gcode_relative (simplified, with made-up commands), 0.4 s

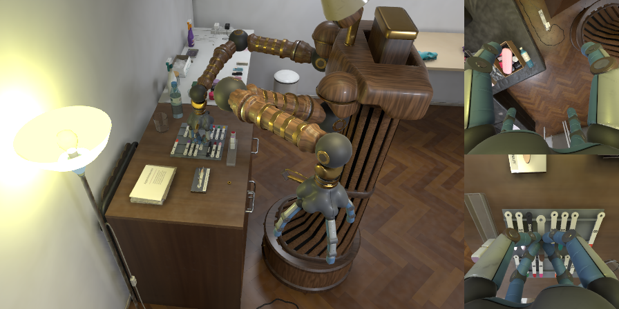R 658 19 925, 0 0 -100, 73 -69 0, 12, tips 0 -16 177, 15 1 177, 1 15 177, -16 -2 177. L 162 734 1255, 0 0 -100, 34 -94 0, 195, tips 0 110 179, 110 0 179, 0 -110 179, -110 0 179. Base. Camera 311 1361 2062, 10 -74 -67, -99 -14 0

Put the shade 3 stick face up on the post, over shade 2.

T1 G91 G1 X-11.8 Y66.5 Z29.4 A0.6 B0.4 C0.0 S0.0
T2 G91 G1 X0.0 Y0.4 Z-0.3
